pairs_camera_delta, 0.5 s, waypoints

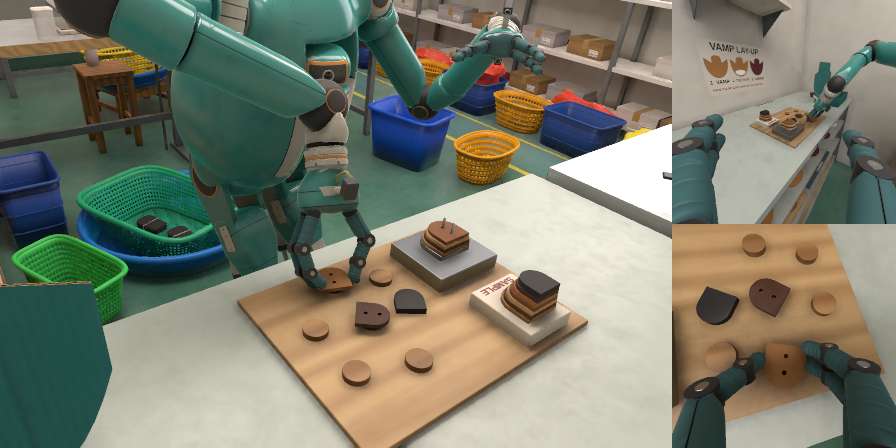R -1 71 748, 8 100 4, -90 9 -43, 40, tips 0 -29 145, 12 27 146, -12 30 147. L 303 -307 1006, -29 55 -78, -96 -16 25, 126, tips 0 75 145, 12 -74 147, -12 -74 147. Base. Camera 482, 5 -85 -52

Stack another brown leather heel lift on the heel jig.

R: position x=+0 y=+0 z=+0 grip=-20 thumb thumb_x=+0 thumb_y=+6 thumb_z=-1 index index_x=+0 index_y=-5 index_z=-1 middle middle_x=+0 middle_y=-7 middle_z=-1 | base forward=-1 left=+0 turn_left=+0.0
